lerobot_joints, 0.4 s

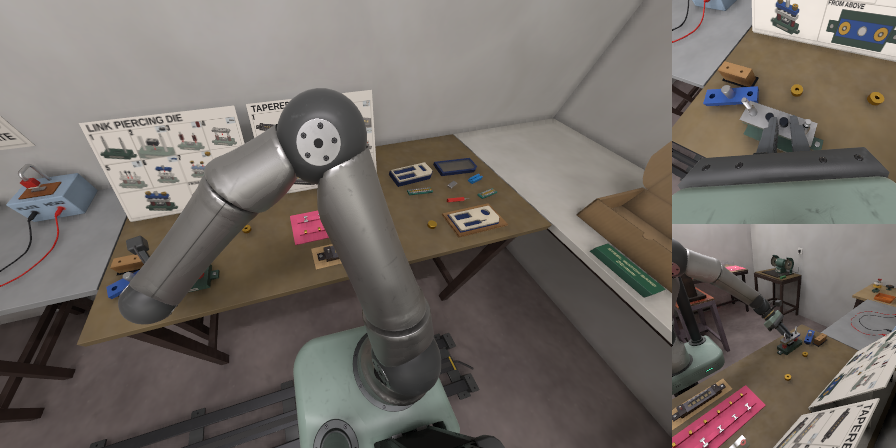R joints -17 32 62 121 -97 54 -66, 341 460 81, 65 32 -69, 45 -89 1, 17. Torso joints 380. Base. Camera 5 134 585, 60 -14 -79, -23 -97 0
{"j1.pos": -17.4, "j2.pos": 31.6, "j3.pos": 62.1, "j4.pos": 121.0, "j5.pos": -97.5, "j6.pos": 54.5, "j7.pos": -66.1, "grip.pos": 15, "t1.pos": 380.0, "forward.pos": 0.0, "left.pos": 0.0, "turn_left.pos": 0.0}

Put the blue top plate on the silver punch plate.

{"j1.pos": -16.3, "j2.pos": 28.9, "j3.pos": 63.9, "j4.pos": 122.2, "j5.pos": -94.8, "j6.pos": 54.0, "j7.pos": -66.8, "grip.pos": 15, "t1.pos": 380.1, "forward.pos": 0.0, "left.pos": 0.1, "turn_left.pos": 0.0}
